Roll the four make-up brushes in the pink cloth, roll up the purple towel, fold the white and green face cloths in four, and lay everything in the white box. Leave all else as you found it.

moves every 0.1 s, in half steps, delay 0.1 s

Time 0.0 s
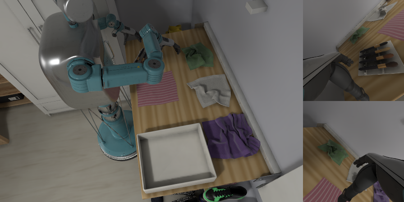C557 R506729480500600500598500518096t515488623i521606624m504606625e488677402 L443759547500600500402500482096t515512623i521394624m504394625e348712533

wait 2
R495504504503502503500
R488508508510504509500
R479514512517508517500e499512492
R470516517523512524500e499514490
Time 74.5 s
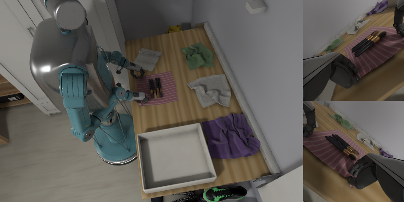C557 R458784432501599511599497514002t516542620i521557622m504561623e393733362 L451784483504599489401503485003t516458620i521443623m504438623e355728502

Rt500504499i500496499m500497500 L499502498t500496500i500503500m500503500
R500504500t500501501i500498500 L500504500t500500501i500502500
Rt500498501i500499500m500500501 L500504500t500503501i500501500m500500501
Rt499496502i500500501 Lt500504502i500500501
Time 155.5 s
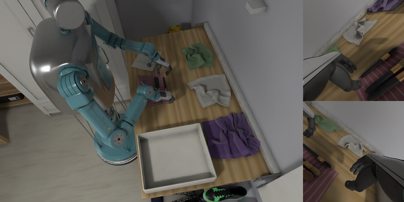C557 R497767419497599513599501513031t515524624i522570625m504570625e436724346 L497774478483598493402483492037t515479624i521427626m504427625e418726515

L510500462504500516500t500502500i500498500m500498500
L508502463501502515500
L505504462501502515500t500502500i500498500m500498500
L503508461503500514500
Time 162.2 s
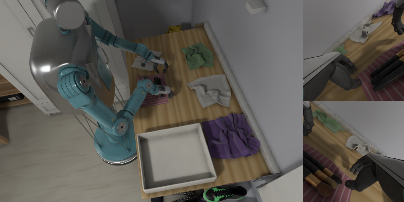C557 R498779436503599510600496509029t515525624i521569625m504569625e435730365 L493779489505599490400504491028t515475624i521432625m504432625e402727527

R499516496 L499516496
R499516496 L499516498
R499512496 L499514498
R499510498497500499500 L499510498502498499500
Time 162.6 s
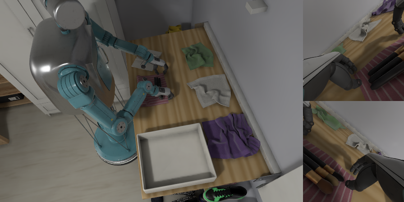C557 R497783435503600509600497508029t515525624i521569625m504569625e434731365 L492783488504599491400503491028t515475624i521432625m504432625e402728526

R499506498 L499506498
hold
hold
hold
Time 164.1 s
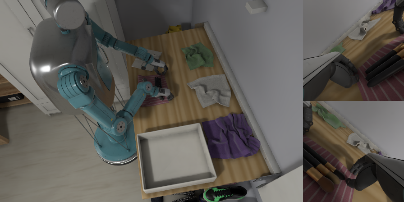C557 R497784435503600508600496508016t516534622i521564624m505566624e434731366 L492784488505600492401504490006t516460621i520441623m504437624e402728525

R500500500t500506499i500496499m500498500 L500500500i501493502m500495502
Rt501509498i500493499m500497500
Rt501509497i500493498m500496499 Lt500507502m500496502
Ri500495499m500497499 Lt500507502
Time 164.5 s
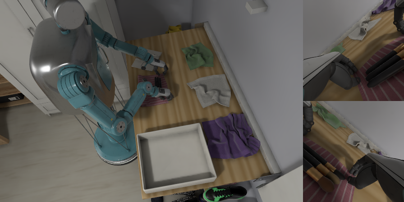C557 R497784435503600508600496508006t516540621i521559623m505564624e434731366 L492784488505600492401504490020t515469623i521434625m504434625e402728525

Rt500503499m500497499
Rt498486504i500508503m500502502 Lt500506501
Ri500510503m500504502 Lt500506501
hold
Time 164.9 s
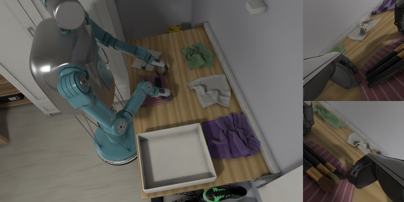C557 R497784435503600508600496508015t515533623i521563625m505563624e434731366 L492784488505600492401504490023t515472624i521434625m504433626e402728525

Rt500494501m499504501
Rt500495501
Rt500495501 Lt500505501m500501499
Rt500496501i500499500m500500501 Lt500501500i500501500m500503499
R500504500 Lt500496499i500502500m500503499
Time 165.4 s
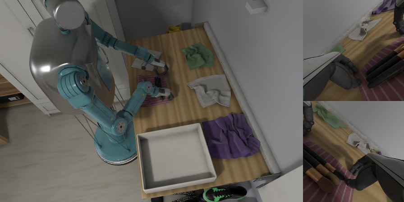C557 R497784435503600508600496508023t515529624i521566626m504566626e434731366 L492784488505600492401504490024t515473624i521434625m504433625e402728525

Rt500500501i500497500m500497500 Lt500497500m500503500
Rt500504499i500496499m500498499 Lt500495499m500501499
Rt501512497i500491497m500496498 Lt501487497i499508498m500504499
Rt502517495i500489497m501494498 Lt502478492i499514495m500507497
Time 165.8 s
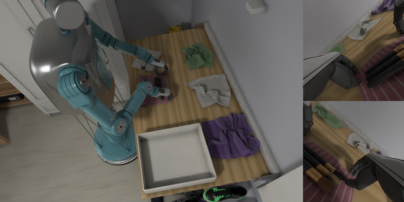C557 R497784435503600508600496508015t515532624i521561625m504564625e434731366 L492784488504600492401504490016t516468623i521437625m504436625e402728525

R500504500t502516495i500490497 Lt502476491i499516494m500509497
Rt501514495i500492497m500495499 L500502500
R498504501t500508497i500495498 L500502500t501491497i500507498
R500500500t499488504i500507502m500503502 L500500500t501494498i500506498m500501500
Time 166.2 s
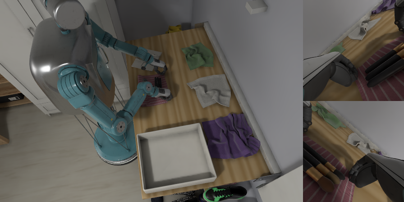C557 R497784435503600508600496508000t516545620i521554623m504557623e434731366 L492784488505600492401504490000t516453619i520445622m504444622e402728525

Rm500505503 Lt501493498i500507498m500502500
Ri500506502m500506503 Li500508497m500503500
Rm500505503 Lt502492497i499509497
Rt499496501m500504502 Lt502491496m501503499
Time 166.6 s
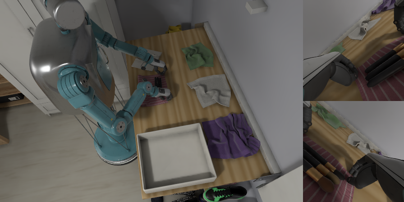C557 R497784435503600508600496508011t515535624i521561625m504560625e434731366 L492784488505600492401504490000t516454620i521445623m504445623e402728525

Rt499496501m500504502 Lm501503499
Rt499496501 Lt501497499i500505499m500501500
Rt500496501m499505502 Lt500501501i500502500m500500501
Rt500496501 Lt500503502i500501500m500499501
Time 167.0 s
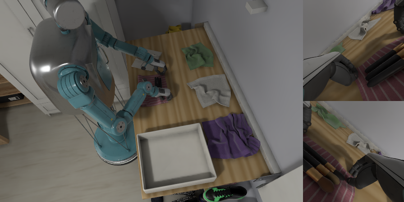C557 R497784435503600508600496508013t515534624i521561625m504561625e434731366 L492784488505600492401504490000t516455621i521445624m504445623e402728525

Rt500499500m500501500 Lt500503502i500501500
Rt501506498i500497499m500498499 L500504500t500505502i500499501m500498501
Rt501512497i500493498m500496499 Lt500507502i501497501m500497501
Rt502517495i499490497m500494498 L500504500t500508502i501496501m500496502
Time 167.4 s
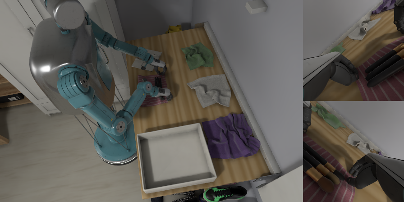C557 R497784435503600508600496508002t516541622i521557624m504558624e434731366 L492784488505600492401504490000t515459623i521444625m504444624e402728525

Rt501513495i499492497 Lt500509502i501495501m500496502
R500502500t499491503i500504502m500502501 Lt500509502i500496501m500496502
R500502500m500504502 Lt500505501i500500501m500498501
R500504500t500494502i501503501m500503501 Li499500500
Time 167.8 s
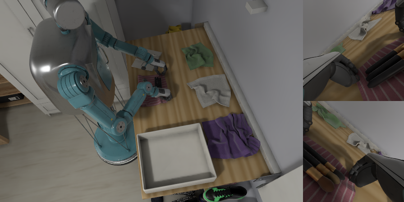C557 R497784435503600508600496508002t515540623i521558625m504557624e434731366 L492784488505600492401504490007t516463624i521440626m504442625e402728525

Rt501504499i500497499m500499500 Lt500498500i500503499m500501500
Rt501508498i500493498m500497500 Lt500494499i500505498m500502500
R500504500t502513496i499491497m500496499 Lt501488496i500508497m500504498
Rt502517492i499489495m500495498 Lt502482492i499512495m500506497
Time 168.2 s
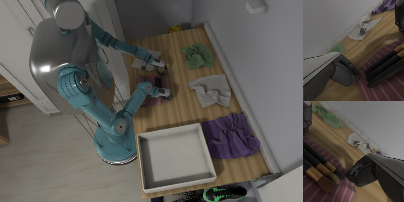C557 R497784435503600508600496508000t516545622i521554624m504554623e434731366 L492784488505600492401504490000t516458623i521445624m504444624e402728525

Rt503521490i499486494m500494498 Lt503478489i499514493m500508496
Rt503521489i499485493m501494498 Lt503479489i499514493m500507497
Rt500491504i501504502m500504503 L500504500
R500500500t500495504i501500502m500500503 L500500500
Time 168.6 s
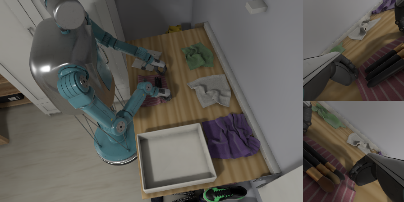C557 R497784435503600508600496508000t515547621i520555624m505552623e434731366 L492784488505600492401504490000t516454621i522447623m504445623e402728525

Ri501499501 Lt503480490
Rt500501501i500496500m500498501 Li498514493m501507497
Rt500503501i500494500m500496501
Rt500504500 Lt503480490i498515493
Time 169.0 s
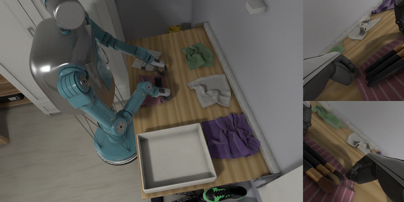C557 R497784435503600508600496508000t515544625i521554627m504550625e434731366 L492784488505600492401504490000t516454621i521447623m504446623e402728525

Ri500493498m500496500
Rt501511496i499489496m500496498 Lm500508497
Rt502524490i498482492m501492496
Rt504536483i497477489m501489494 Lt503479489
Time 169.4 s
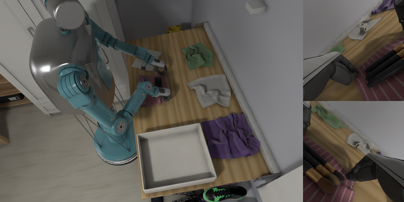C557 R497784435503600508600496508000t514544625i521550625m504547625e434731366 L492784488505600492401504490000t515454621i519446624m504446624e402728525

Rt505536482i497477488m501489494 Li501517493
L500504500
hold
L500506500t504478489m501508497
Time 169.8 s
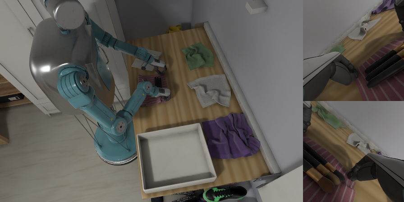C557 R497784435503600508600496508000t514546624i522550625m504546624e434731366 L492784488505600492401504490000t515454621i519447624m503446623e402728525

Li500517492
hold
L500504500
Lt503481490m501508497
L500504500i494509496
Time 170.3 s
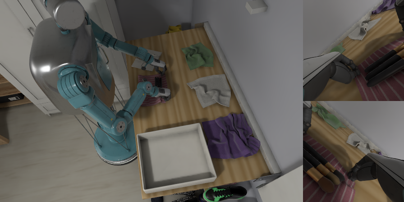C557 R497784435503600508600496508000t514546624i522550625m504546624e434731366 L492784488505600492401504490000t516447619i525454622m503448623e402728525

L500506500
Li495511494
Li498515492
hold
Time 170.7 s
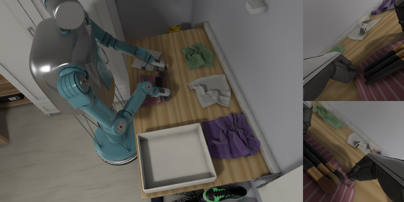C557 R497784435503600508600496508000t514547624i522550625m504546624e434731366 L492784488505600492401504490000t515446619i523451623m503448623e402728524

Li497513493
hold
Rt505532484i496478489m501491495 L499506503
R501500497t504522490i497485493m501496497 L499502503t503493497i499509496m502505498
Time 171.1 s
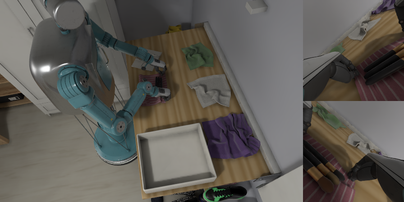C557 R497784435503600508600496508000t514547624i522550625m504546624e434731366 L492784488505600492401504490000t515446619i521451623m502448623e402728524

R501496497t502508496i498493497m500501499 L499498503t501508503i500498500m502498500
R502490499t500492499i499504499m499510501 L499490503t500518506i500492502m501494502
R501484502t500497500i498500500m499503501 L500484500t500520506
R501482502501500502500t500493500i499504500m500507501 L502482499499500503500t500528507i499491502m501490502
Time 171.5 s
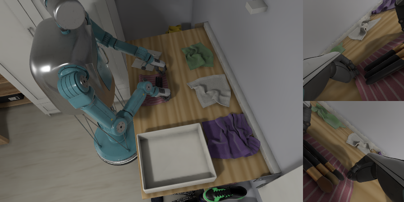C557 R497782435503600508600496508000t515543624i522553626m504551625e434731365 L492783488504600492401504490000t515445618i523448624m503447624e402728525

R501484504502500506500 L503484497498500505500t500530507i499495501m501491502
R505484507503500509500t501491500i499508499m500509500 L507484495496500508500t502529505i500492501m502490501
R503484509503500514500t501498500i500502499m500502500 L507486491496500512500t500504500i499497500m500498500
R504486511504500516500t500494500i500506500m500506500 L507488491495500515500t500500499i499493500m500496500
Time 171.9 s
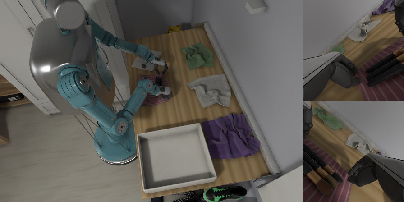C557 R497779436498600510600501508006t515536624i521557625m504558625e436730366 L493780487500599490400499490022t515476625i522440625m505436626e405727525

R504490511504500518500t500497500i500503500m500502500 L507490489493500517500t500496499i499496500m499499500
R502494512504500518500t500492500i500508500m500508500 L507492489492500518500t500501500i500494500m500496500
R501496515504500518500t500497500i500502500m500502500 L506496487492500518500t500501500
R501498515504500518500t500493500i500507500m500507500 L503498486493500515500t500504500i500495500m500495500
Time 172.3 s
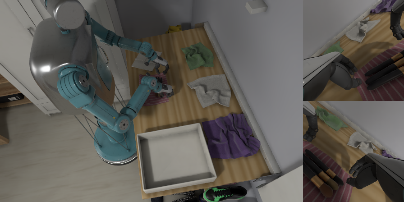C557 R497777439486598512599513508017t515531624i521563625m504563625e440729369 L494778485488598485401487491024t515473625i521434625m504434626e411726524

R500500517504500518500t500497500i500503500m500502500 L503500484493500515500t500502500i500498500m500498500
R499502520506502517500t500492500i500508500m500508500 L500502483493498517500t500504500i500496500m500496500
R499502522506502517500t500498500i500502500m500502500 L500500481492498518500i500498500m500498500
R497504522507502519500t500493500i500506500m500507500 L497502480492498518500t500505500i500495500m500495500
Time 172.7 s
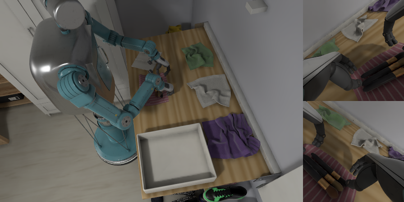C557 R497777443472595516596527508030t515524624i521570625m504570625e443728374 L494778481475595479404473491033t515477625i521429625m504429626e416725521

R495502523507502519500t500498500i500502500m500502500 L499502479491498516500t500502500i500498500m500498500
R497502520505502515500t500494500i500505500m500505500 L498502484492498513500t500504500i500496500m500497500
R497504516503502509500 L497500486493498511500i500498500
R498502507502502506500 Lt500502500
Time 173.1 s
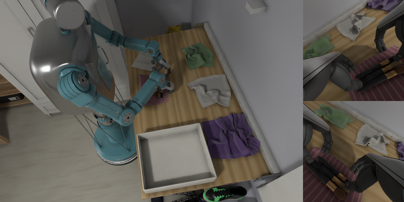C557 R496778447463591520593536508038t515520624i521573625m504573625e445727378 L493778477467591473407464492039t515480624i521426625m504426626e420724518

hold
hold
R500500500 L500502500
R500502500 L500504500
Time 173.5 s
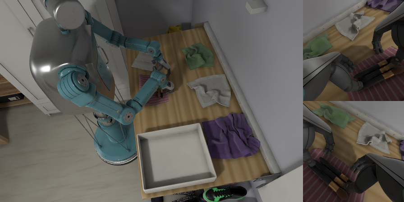C557 R495778448461590521592538508042t515518624i521575625m504575625e445727379 L493778477466590473408462492041t515481624i521425625m504425626e420724518

R498506501 L499506498500502500500
R494508500500502500500 L497508499500504500500
R491510499499504498500 L497508497499504498500
R491508499 L495508498499504498500
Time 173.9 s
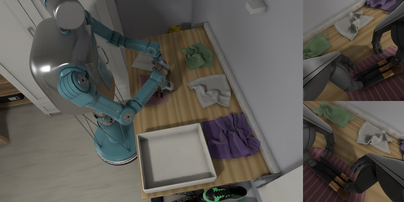C557 R495779448462590521593537507042t515518624i521575625m504575625e444727378 L492779476466590473407463493041t515481624i521425625m504425626e420725518

R491506499500502500500 L495506498
R491504499 L494504500
R490504497 L493502498
R489502498 L491502499
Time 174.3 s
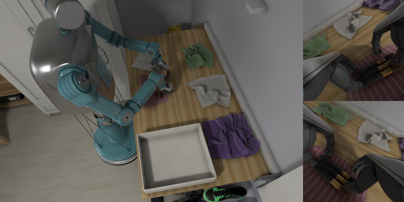C557 R493780447462590522593537506042t515518624i521575625m504575625e442728378 L491780476466590473407463495041t515481624i521425625m504425626e418725518

R489500498 L489502498
R489500498 L487502498
R489502498 L487500498
R489500498 L489500498
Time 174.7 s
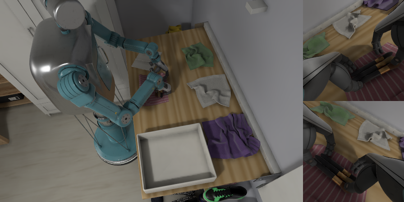C557 R490780447462590522593537506042t515518624i521575625m504575625e440729377 L488780475466590473407463494041t515481624i521425625m504425626e416726519

R489500500 L489500498
R489500498 L489500498
R489500498 L489500498
R489500498 L489500498
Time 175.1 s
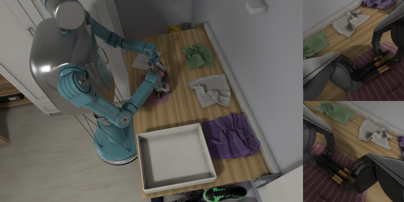C557 R488780447462590522593537506042t515518624i521575625m504575625e439730376 L486780475466590473407463495041t515481624i521425625m504425626e414726519

R489500498 L489500498
R489500498e497502491 L489500500
R489500498e497500491 L489500500
R489500498e495502493 L489502498
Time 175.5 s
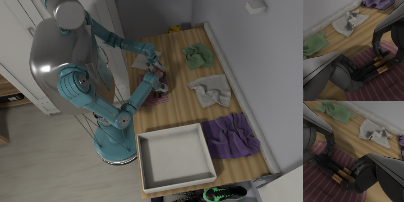C557 R485780446462590522593537506042t515518624i521575625m504575625e438730374 L484780475466590473407463494041t515481624i521425625m504425626e413727520

R489500500 L489500498
R489502498 L489500498
R489500498 L489500500
R489500498 L489500498
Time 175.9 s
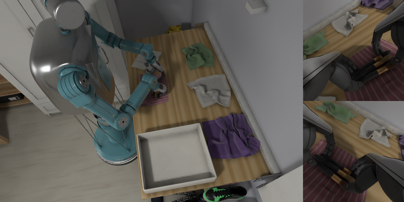C557 R483780446462590522593537506042t515518624i521575625m504575625e436731373 L482780474466590473407463495041t515481624i521425625m504425626e411727521

R489500498 L489500498
R489500498 L489500498
R489500498 L489500498
R491502499 L491500499
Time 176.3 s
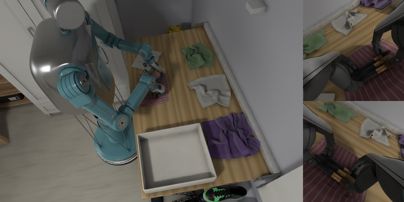C557 R481780445462590522593537506042t515518624i521575625m504575625e435731372 L479780474466590473407463495041t515481624i521425625m504425626e409728521

R494500500 L493500498
hold
hold
hold
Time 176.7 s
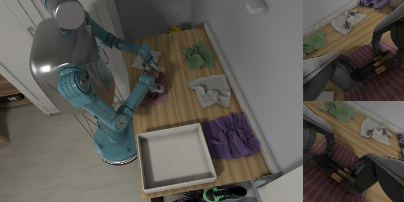C557 R480780445462590522593537506042t515518624i521575625m504575625e434731372 L478780473466590473407463495041t515481624i521425625m504425626e408728521

R502494499501502497500 L503494501501502497500
R502486499502502495500 L503486501501502496500
R504480501501502491500 L504480501502500493500
R507480502500500489500 L507478502501500491500
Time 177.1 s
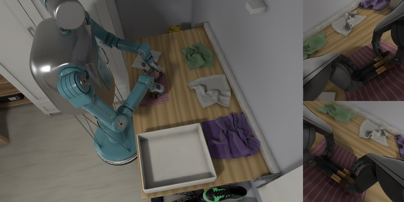C557 R481777445467592523594533505042t515518624i521575625m504575625e434732371 L479777474469592474406467495041t515481624i521425625m504425626e408728522

R507486502500500487500 L511484502502502489500
R511494500500500487500 L512494504502502487500
R512500498497500486500 L513500506503500486500e495496510
R516500496497500486500t500501500 L514500510503500486500e497496510
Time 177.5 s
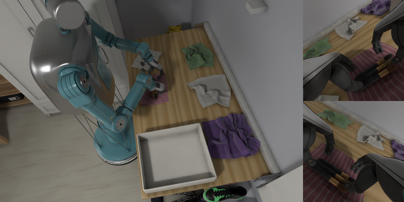C557 R483776445474594522597525505042t515518624i521575625m504575625e433732371 L481776475476594476403474495041t515481624i521425625m504425626e407728523

R517500494496500484500 L517498513505500485500
R520502491495500485500 L519500512505502485500
R521502488495500485500 L520500514507502485500
R524500489494500483500 L521502518509500484500t500499500i500501500
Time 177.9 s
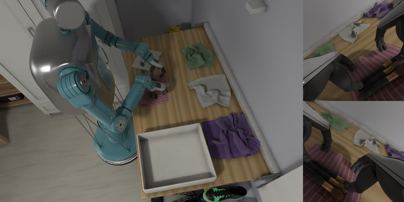C557 R488776443485597519599515504041t515519624i521575625m504575625e433732369 L486776478486597480401485495041t515481624i521425625m504425626e406727525

R525502487491498482500 L525502521508500482500
R527502486491498482500 L525502521508502482500
R523502487493498486500 L519502519508502487500
R518500491494498489500 L515502514507500489500
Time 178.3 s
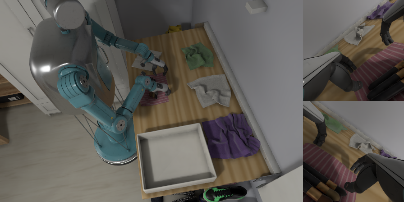C557 R493777441497599514600503505041t515519624i521575625m504575625e434731368 L491776482497599486400497495040t515481624i521426625m504425626e405727525

R509500495 L509502507
L503502501501500497500
L500500500
R500500500
hold
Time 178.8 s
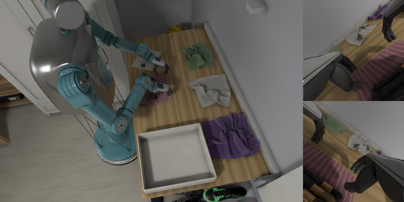C557 R494777440499599512600501506041t515519624i521575625m504575625e434731368 L492777483500599488400500495040t515481624i521426625m504425626e405727525

R502502499t501503500i500498500m500499500 L501502502m500501500
R502506499499500498500t501507499i499496499m500497499 L501504502
R502510499t500502500i500499500m500499500 L503510501502500499500t500497500i500501500
R500514500t500505499i500496499m500497499 L503514501t500493499i500504499m500502499
R500514500498500501500t500499500i500501500m500500501 L503516501502500499500t500499500i500501500m500501500
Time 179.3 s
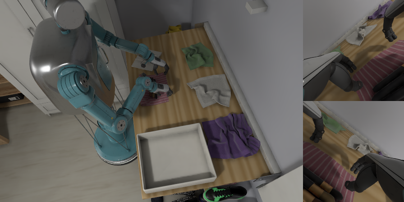C557 R495778440500599512600500505035t515523624i521572625m504573625e434731368 L493778483500599489400500495038t515479624i521426625m504426626e405727525

R502516499t500504500i500498500m500498500 L503516503503498501500t500495499i500503500m500503499
R502516499497500499500t500498501i500502501m500501501 L503516503t500501500i500500501m500502500
R502516499497500499500t500504500i500497500m500498499e504498501 L503514503502500499500t500498500i500501500m500501500
R501514497t500498500i500499500m500498500 L503514501502500499500t500494499i500504499m500502500
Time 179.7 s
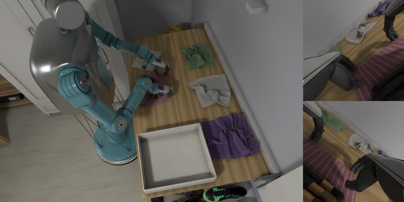C557 R495781439500599510600500506033t515524624i521572625m504572625e434731369 L493781484500600490400499494032t515476624i521429625m504429625e405728524

R503510497497500499500t500499500 L503510501502500499500t500500501i500502500m500500501
R502508499 L503506501t500502500m500501500
L500502500t500504501i500499501
Li500499500
